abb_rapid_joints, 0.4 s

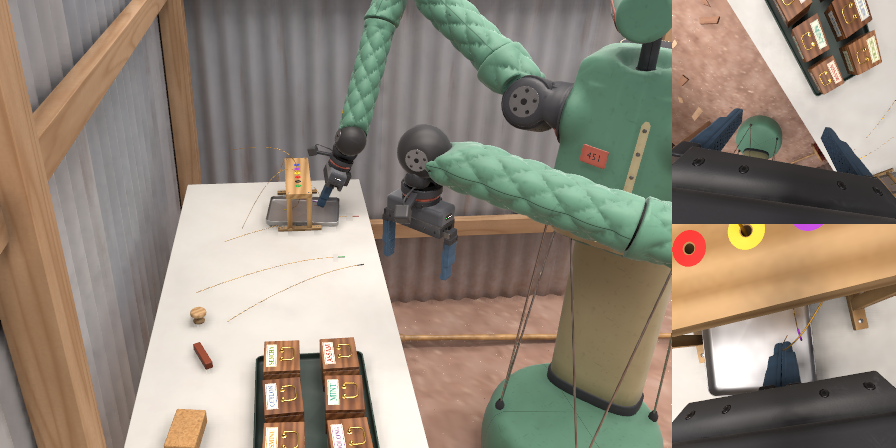R joints 21 124 -72 131 43 -29 98, 332 -738 822, 28 -28 -92, -71 -71 0, 0. L joints 94 15 -80 88 -87 101 -106, 783 -115 1092, 0 0 -100, 0 -100 0, 110. Torso joints 617. Camera 1665 442 1740, -67 -56 -49, -65 76 0
T_ROB_R: MoveAbsJ [20.6,124.5,-72.5,131.3,43.5,-29.3,97.8], vmax, fine, tool0;
T_ROB_R: g_MoveTo 0.0;
T_ROB_L: MoveAbsJ [93.9,15.3,-80.1,88.2,-86.8,100.8,-106.4], vmax, fine, tool0;
T_ROB_L: g_MoveTo 110.0;
Set_torso [616.7];

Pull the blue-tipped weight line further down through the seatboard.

T_ROB_R: MoveAbsJ [35.2,121.9,-86.1,135.8,12.5,-41.5,116.4], vmax, fine, tool0;
T_ROB_R: g_MoveTo 1.2;
T_ROB_L: MoveAbsJ [93.9,15.2,-80.1,88.0,-86.8,100.9,-106.6], vmax, fine, tool0;
